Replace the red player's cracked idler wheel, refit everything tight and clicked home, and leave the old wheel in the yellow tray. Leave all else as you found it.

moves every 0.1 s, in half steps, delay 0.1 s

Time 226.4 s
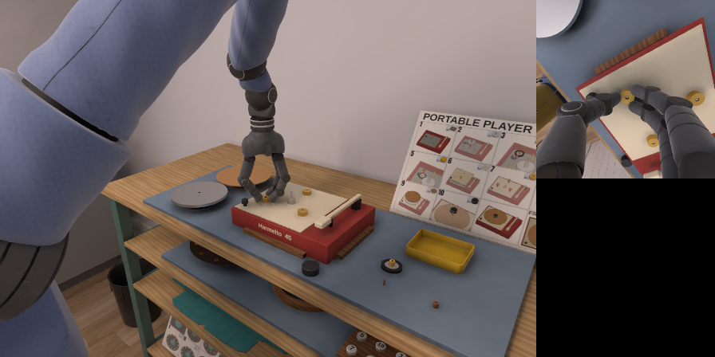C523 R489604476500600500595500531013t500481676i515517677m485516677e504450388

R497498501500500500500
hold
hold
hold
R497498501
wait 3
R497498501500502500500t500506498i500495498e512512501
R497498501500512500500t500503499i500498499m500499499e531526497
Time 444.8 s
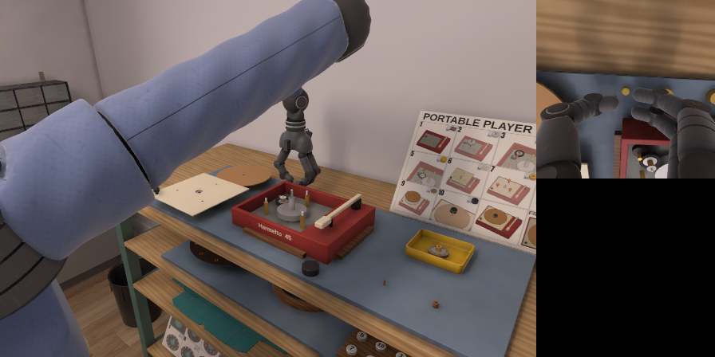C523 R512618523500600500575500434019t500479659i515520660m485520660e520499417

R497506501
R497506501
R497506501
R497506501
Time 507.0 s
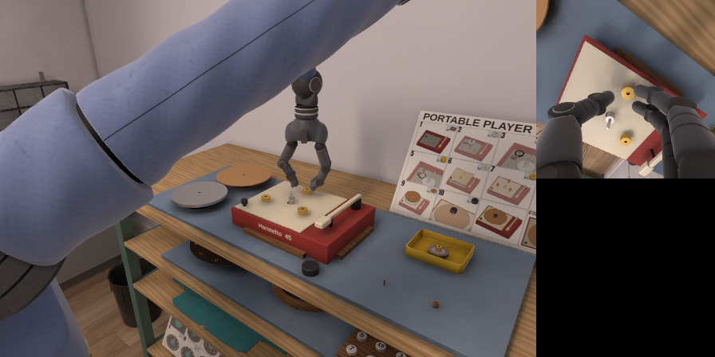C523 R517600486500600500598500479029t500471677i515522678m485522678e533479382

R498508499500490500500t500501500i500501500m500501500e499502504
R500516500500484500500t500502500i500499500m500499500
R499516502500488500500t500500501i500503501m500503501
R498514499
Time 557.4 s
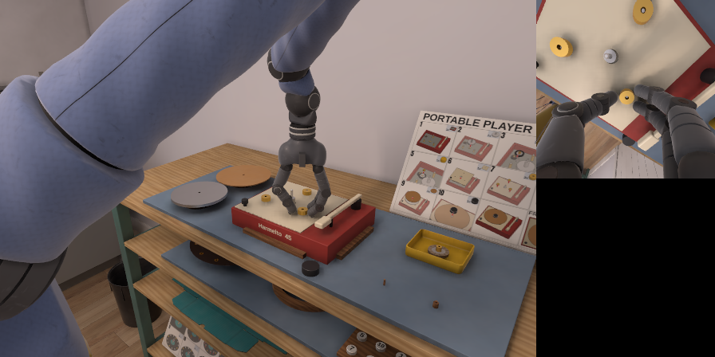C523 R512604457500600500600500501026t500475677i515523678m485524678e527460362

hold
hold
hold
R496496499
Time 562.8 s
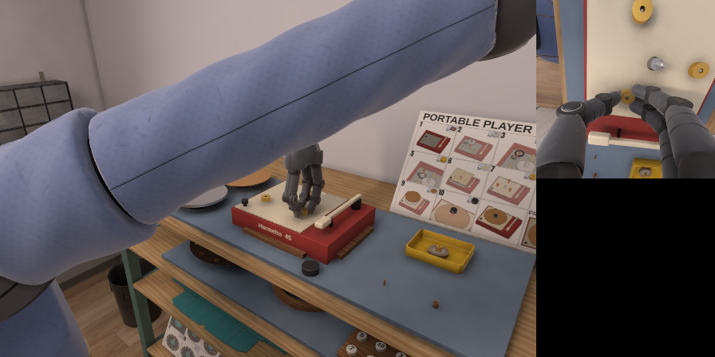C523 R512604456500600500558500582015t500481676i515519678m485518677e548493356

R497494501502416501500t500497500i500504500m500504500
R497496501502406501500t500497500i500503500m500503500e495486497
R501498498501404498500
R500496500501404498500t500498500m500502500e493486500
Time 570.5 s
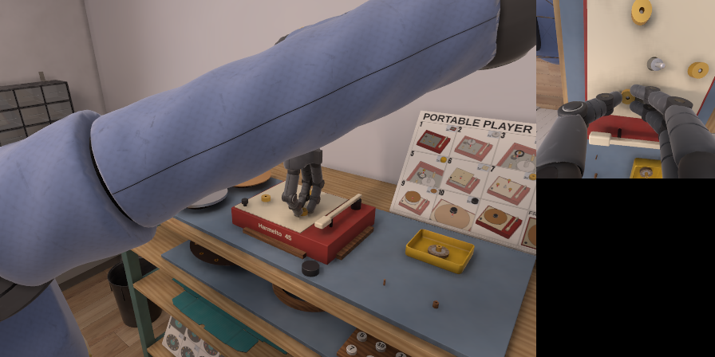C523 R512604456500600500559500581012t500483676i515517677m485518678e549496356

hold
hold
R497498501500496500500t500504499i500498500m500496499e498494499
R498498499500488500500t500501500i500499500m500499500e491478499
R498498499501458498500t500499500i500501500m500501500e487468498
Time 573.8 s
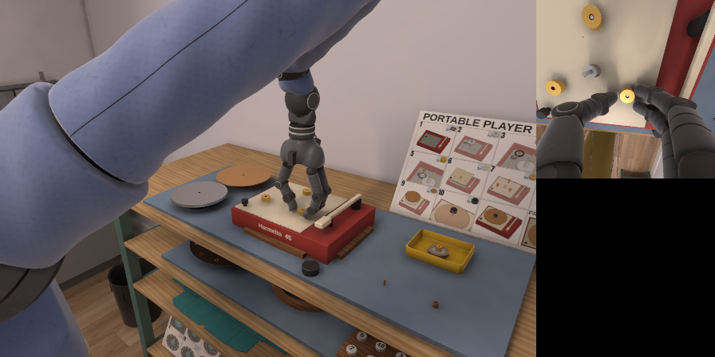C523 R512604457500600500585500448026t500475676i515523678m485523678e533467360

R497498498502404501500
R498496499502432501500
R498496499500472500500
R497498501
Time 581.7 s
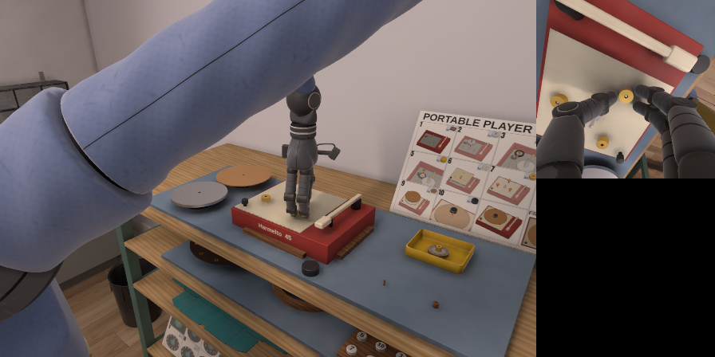C523 R513604457500600500475500403026t500475677i515524678m485523678e538474359

R496496499500402500500
R496496499500402500500e486480507
R494498498500404500500
R494498498503402499500e486480503
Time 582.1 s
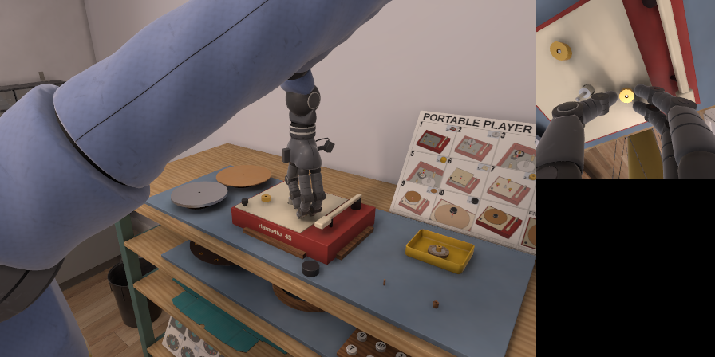C523 R512604457500600500546500411026t500475677i515524678m485523678e535469360

R496496499503404499500
R497496498500404500500
R497498498500402500500e484482506
R498498499500402500500
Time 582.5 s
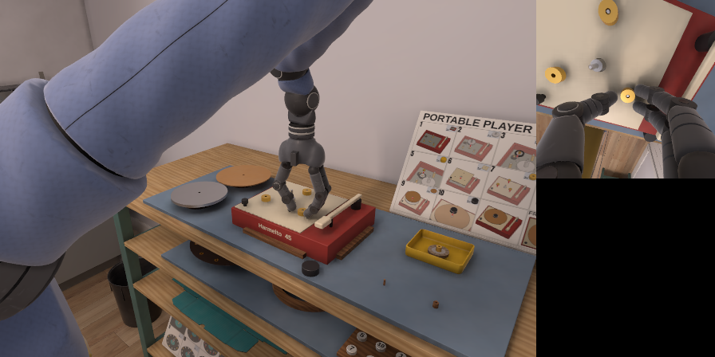C523 R512604457500600500593500464026t500475677i515524678m485523678e531464361

R497496498500432500500
R498496499500472500500
hold
R497498501
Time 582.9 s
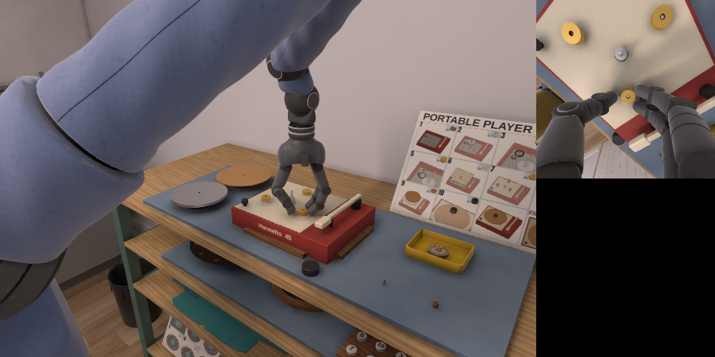C523 R512604456500600500599500512026t500475677i515524678m485523678e528461362

hold
hold
Rt500505500i500495500m500495500
R497498501500502500500e518520495
R497500501500504500500t500505500i500495500m500494500e524528492
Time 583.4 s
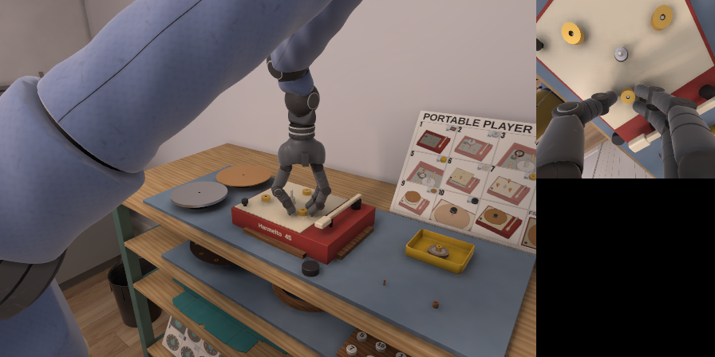C523 R512604456500600500599500512025t500476677i515523678m485523678e528461362

R498502499500508500500t500501499i500499499m500498499e524530492
R496500499500518500500t500503499i500497499m500497499e529538493
R497498501500532500500t500506498i500495498m500495498e533546491
R497498501500558500500t500507497i500494498m500494498
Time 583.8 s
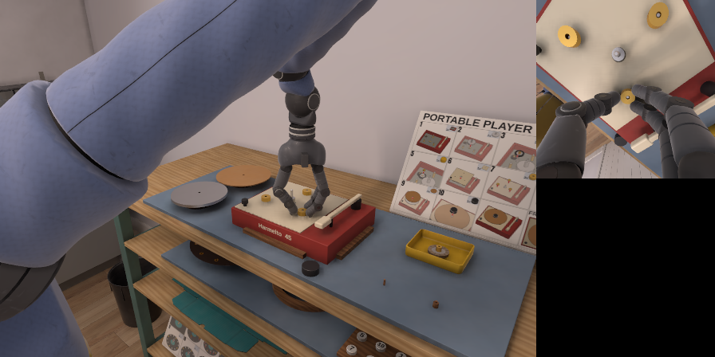C523 R512604457500600500600500505017t500480676i515519678m485519678e533467360

R497498501498584499500t500507497i500494498m500493497
R497498501498596499500t500507498m500493498
R497498501498598499500m500494498
R498498499500600500500e515522496
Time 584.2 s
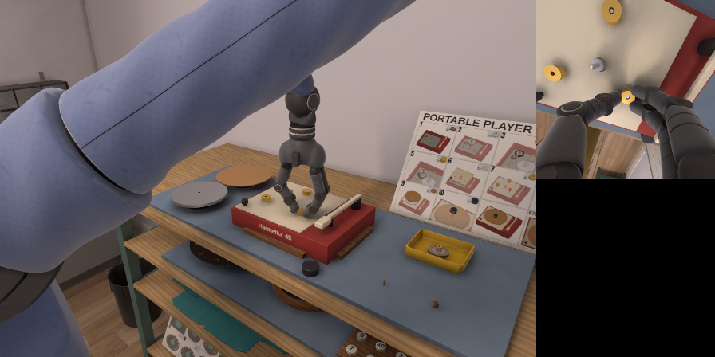C523 R512604457500600500587500451013t500482675i515518677m485517677e538474359

R498498499500600500500
R497498498498598499500
R498498499498598499500e513524502
R498498499498598499500
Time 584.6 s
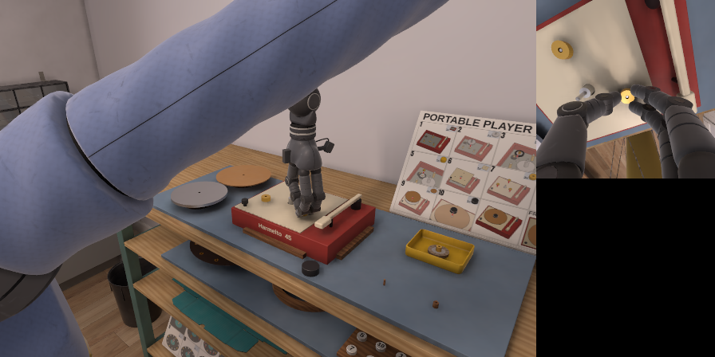C523 R512604457500600500531500405013t500482676i515517677m485516677e541479358

R497498498500596500500t500508497m500497499e511522498
R498500496500592500500
R498500496499590502500e507516500
R497500498497592501500e503502499
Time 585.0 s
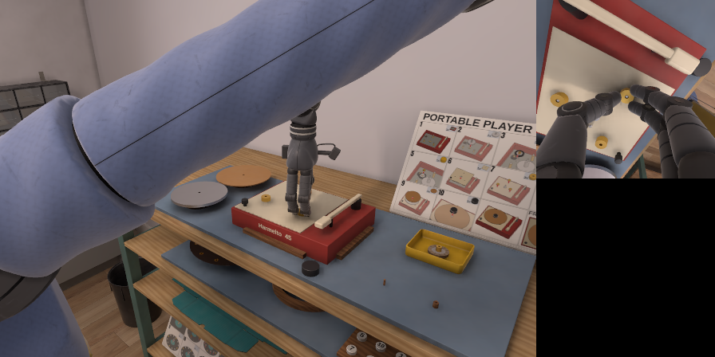C523 R513604457500600501462501408012t500481676i515516677m485515677e543482357

R497500498498594499500
R497498498498596499500e510520499
R498500496499598502500
R496500495499598502500t500508497i500498500m500499500e511522498
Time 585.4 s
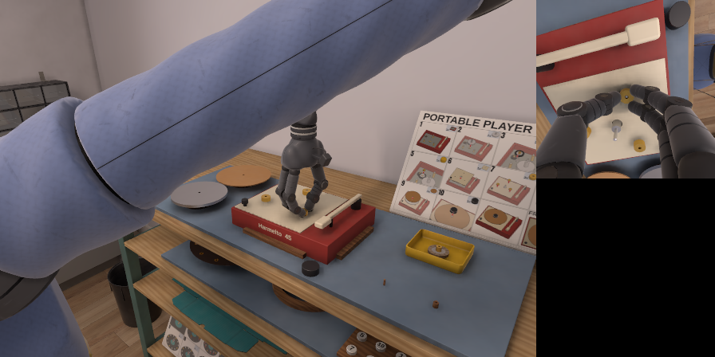C523 R513604457500600500411500455012t500481676i515516677m485515677e544484357

R495500497498598499500t500504498i500501501m500502501
R495500497498598499500e510520499
R495500497500598500500
R495500497499598502500m500499500e509522497
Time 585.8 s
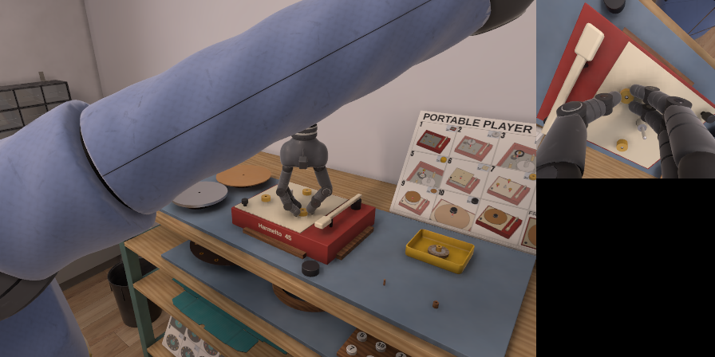C523 R513604457500600500403500526013t500481676i515516677m485516677e546488357

R494500498499596502500i500499500
R494500498500594500500e507520500
R494500498498594499500
R493500500498594499500e507518504
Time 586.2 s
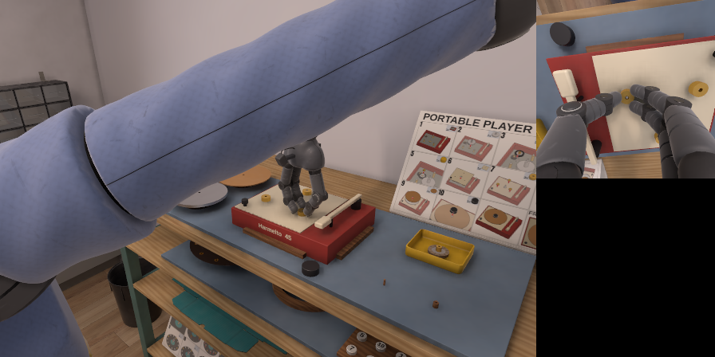C523 R513604456500600500444500583012t500482675i515516678m485517678e548491356

R494500501500594500500
R496500499500594500500e507520500
R496500499500594500500
R494500501500594500500e506518502
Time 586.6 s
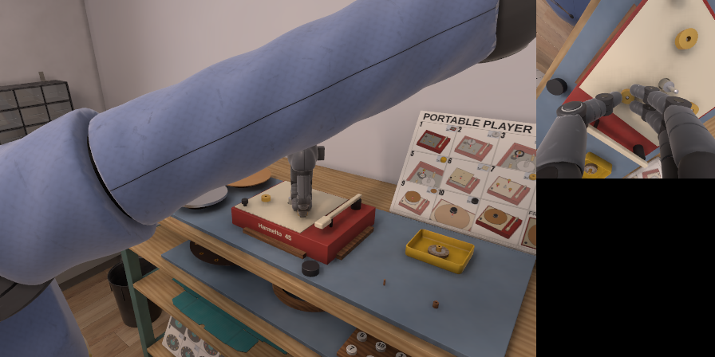C523 R512604456500600500511500599012t500483675i515516678m485518678e549495356

R497500501500574500500t500502500i500499499m500496499
R497500501500536500500
hold
hold
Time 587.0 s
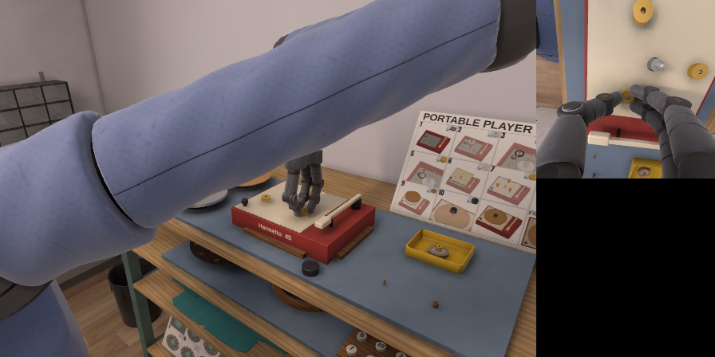C523 R512604456500600500558500581011t500483675i515516677m485518678e550497356

R497498501500500500500
hold
hold
hold
R497498501
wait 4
Rt500501499m500498499
Rt500499500m500501500
Rt500498500i500502500m500502500
Rt500497500i500504500m500503500
Rt500496500i500505500m500504500
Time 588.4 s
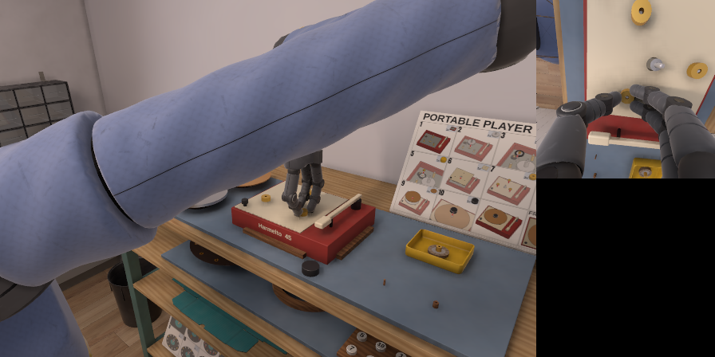C523 R512604456500600500559500581013t500482675i515516677m485519678e550497356

Rt500496500i500504500m500504500
Ri500503500
Rt500497501i500503501m500502500
R497496498
R497494498t500498501i500502501e497490498
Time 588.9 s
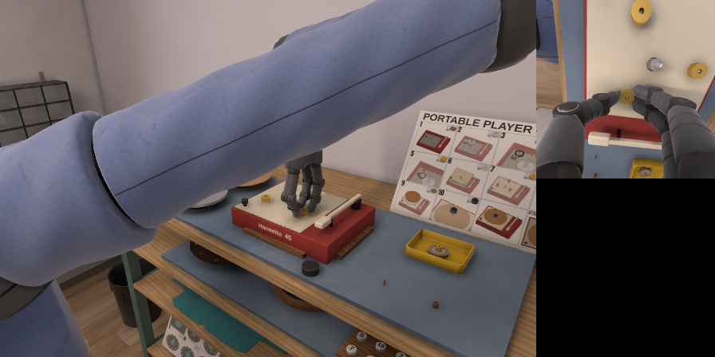C523 R512604456500600500559500581022t500477676i515521677m485523678e550497356

R498488499e494484498
R497480501e495486497
R494472501500488500500e495486497
R492464504500470500500i500501500e493482500
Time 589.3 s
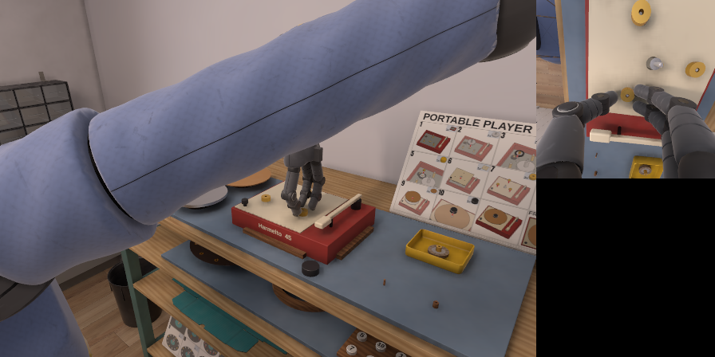C523 R512602456500600500559500581025t500476676i515523678m485523678e549494356

R490464508500446500500e491478503
R486472510500424500500e489480509
R482480512500408500500e488478511
R482486512500402500500e488482514
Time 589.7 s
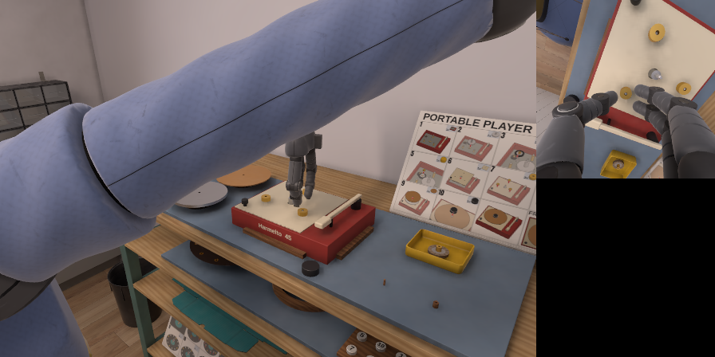C523 R510596457500600500525500597026t500476676i515523678m485523678e546489357

R482488512500400500500e488482514
R482490512500400500500e488482514
R482492512500400500500e488482514
R484494513500400500500e489484512
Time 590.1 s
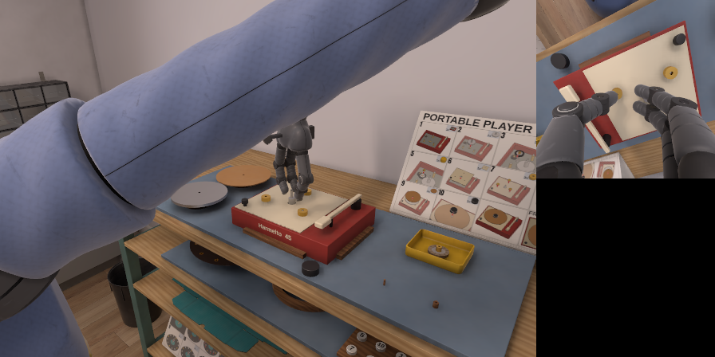C523 R507593460500600500453500588026t500476676i515524678m485524678e543483360

R484494513502400501500e488484514
R482496512502402501500e489486512
R483496510501402498500e488484514
R482496512501400498500e486484514
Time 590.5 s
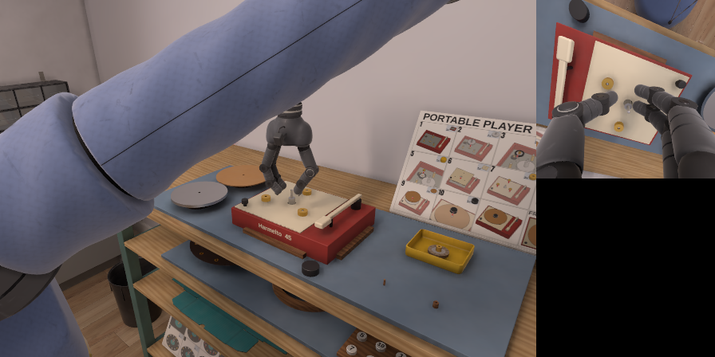C523 R504593463499600500406499533026t500476676i515524678m485524678e540479363

R481496514502400501500e486482514
R484498513500400500500e486484514
R484496513501400498500e486482514
R482498512500400500500e486484514
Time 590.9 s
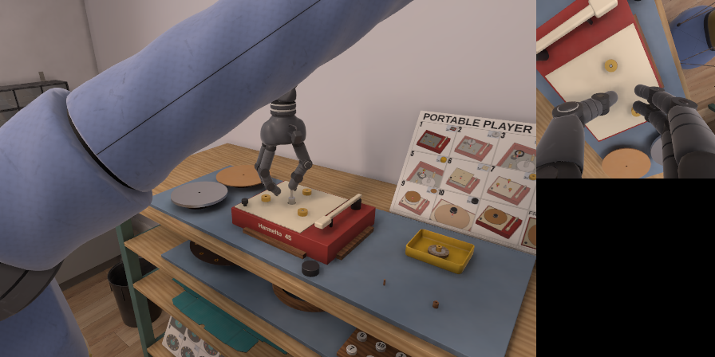C523 R501593466500600500408500460026t500476676i515524678m485524678e536474367

R483496510502400501500e484482513
R482498512502400501500e484482513
R482498512500402500500e483482515
R482498512500402500500e482482517
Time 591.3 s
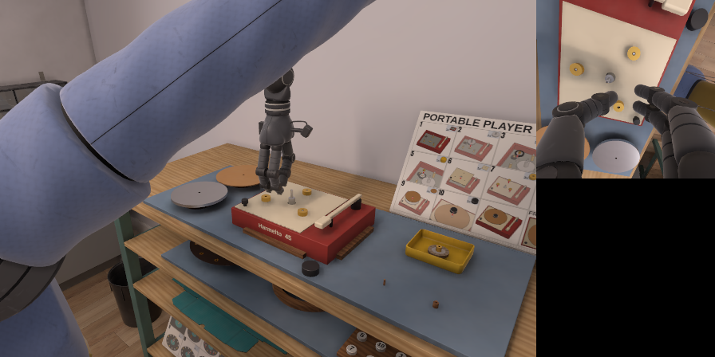C523 R498593468500600500461500408026t500476676i515524678m485524678e532470370

R484498513503400499500e481480514
R485498512503400499500e481480514
R482500512502402501500e480482515
R482500512500402500500
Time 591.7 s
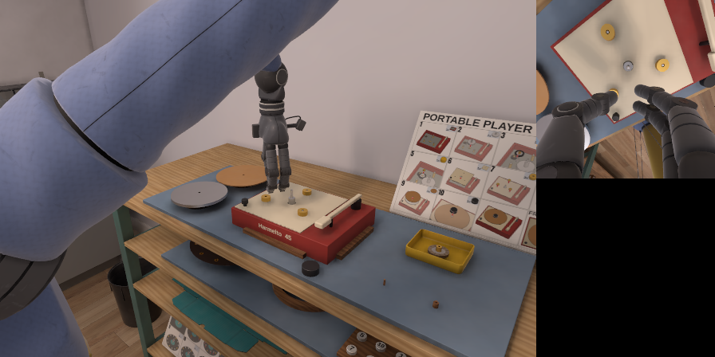C523 R495593471500600500534500406026t500476676i515524678m485524678e527464373

R482500512500400500500
R482504512502400501500e478484519
R483508510502402501500e476484518
R483510510502404501500e477486520
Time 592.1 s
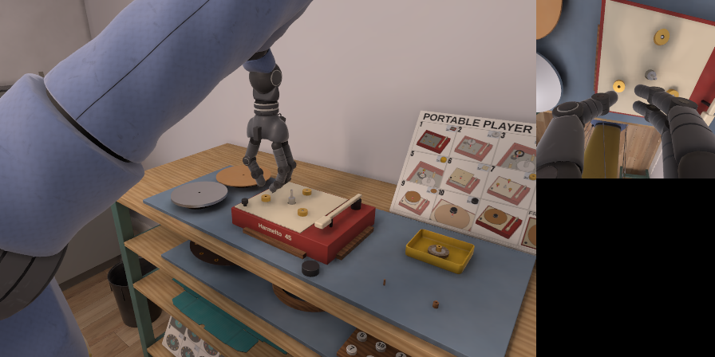C523 R492594474500600500588500453026t500476676i515524678m485524678e521460377

R485514512500416500500e488498521
R490520508501438498500e505516518
R492522504500462500500
R496512502502482501500
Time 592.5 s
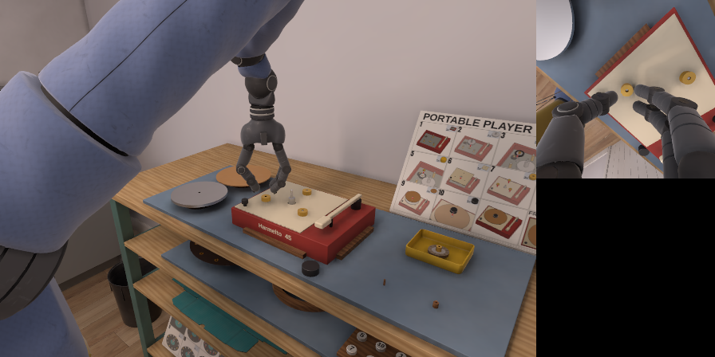C523 R489598476500600500599500512026t500476676i515524678m485524678e518459382

hold
R497496498
hold
R498502499
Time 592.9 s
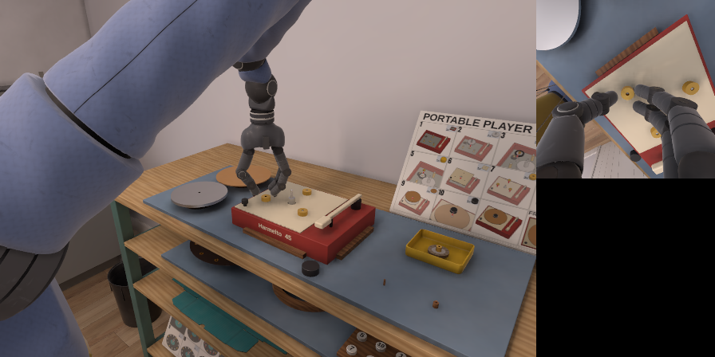C523 R489600476500600500598500520026t500476676i515524678m485524678e519460382

R498512499498502499500
R498518499
R498518499500502500500
R498512499
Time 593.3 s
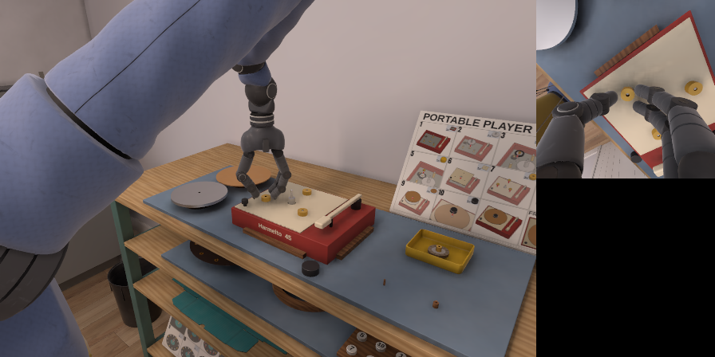C523 R489602476500600500598500519026t500476676i515524678m485524678e519461383

hold
hold
hold
hold
R497498501
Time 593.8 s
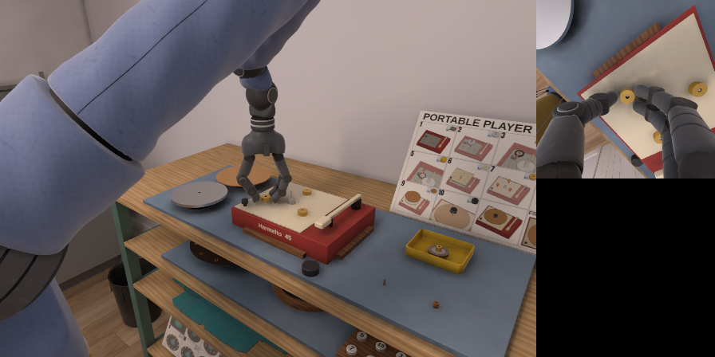C523 R489604476500600500598500519026t500476676i515524678m485524678e520462384

hold
R499498502
hold
R498498499
hold
Rt500502500i500498500m500497500
R497498501t500505500i500496500m500495500
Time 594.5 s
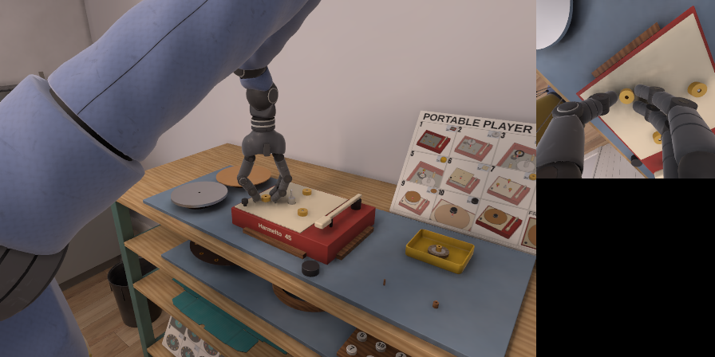C523 R489604476500600500598500519026t500476676i515524678m485523678e520462384

R497500501500502500500i500496500m500495500
R496500499500504500500t500505500i500495500m500495500
R497498501500506500500t500501500i500501500m500499500e515520503
R497498501498516499500t500503499i500499499m500498499e529534500
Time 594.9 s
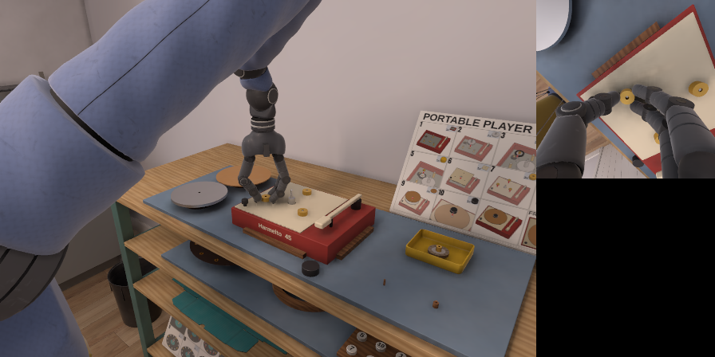C523 R489604476500600500599500517017t500480677i515520678m485518678e520463384

R498500499498528499500t500506497i500496498m500496498
R499498502500554500500i500496499
R499498502501582498500t500504498i500498499m500499499
R499498502499598497500t500505499m500499500
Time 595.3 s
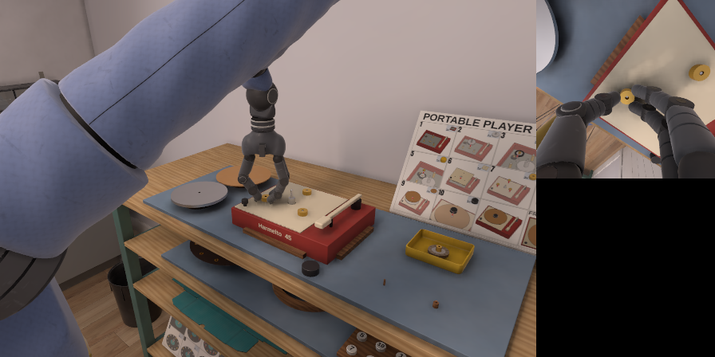C523 R489605476500600500599500486015t500480676i515519677m485516677e525468384

R499496502498602499500t500506498i500498500
R501498503500602500500t500507497i500497499m500498499e520530499
R502498501500602500500t500508497i500496499m500497499
R501498498498602499500
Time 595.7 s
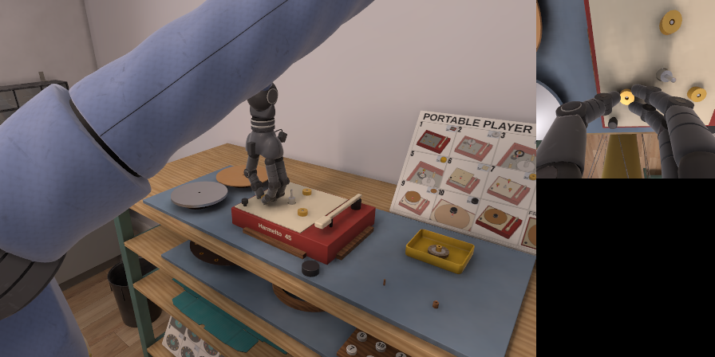C523 R489605477500600500563500422014t500480676i515518677m485516677e529474383

R501498498498600499500e516526498
R501498498498598499500i500498499
R501496498498594499500e510516500
R501496498500594500500t500507497e506508499
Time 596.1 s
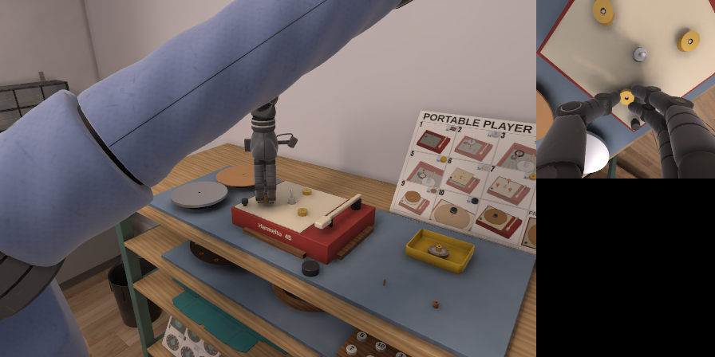C523 R489605477499600500494500400014t500480676i515518677m485515677e532480383

R502498497500592500500i500497499
R501498496498592499500
R501498496498596499500e512522501
R501496496498598499500
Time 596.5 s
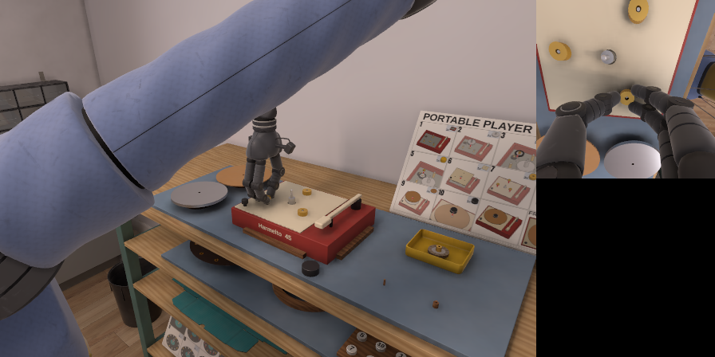C523 R490605477499600500432500426014t500480676i515518677m485516677e535483382

R499496494498598499500
R499498494498596499500e513524499
R499498494498596499500t500507497m500495498
R496496495498598499500e511522498
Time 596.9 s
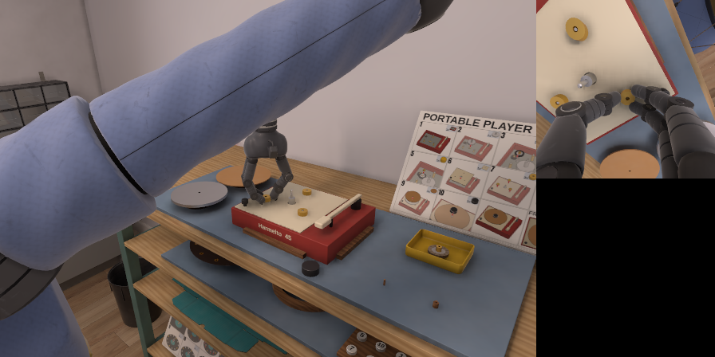C523 R490605477500600500401500490014t500481675i515518677m485517677e537487382

R496498495500598500500
R496498495500598500500e510522499
R495496497498596499500
R495496497498596499500
